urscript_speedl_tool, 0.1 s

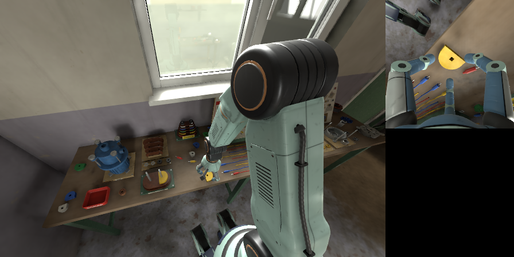R 88 663 314, 0 100 1, -50 -1 87, 66, tips 0 -41 146, 36 20 146, -36 21 146. Base. Head -26 46. Camera 1427, 0 72 70, 100 0 0

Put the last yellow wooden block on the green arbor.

speedl(in_tool([0.002, -0.005, 0.025, 0.00, 0.00, 0.00]), a=5)
rq_move(136)
set_thumb([0.000, 0.000, 0.000])
set_index([0.000, 0.000, 0.000])
set_middle([0.000, 0.000, 0.000])
set_base([0.000, 0.000, 0.00])
set_head([0.00, 0.00])
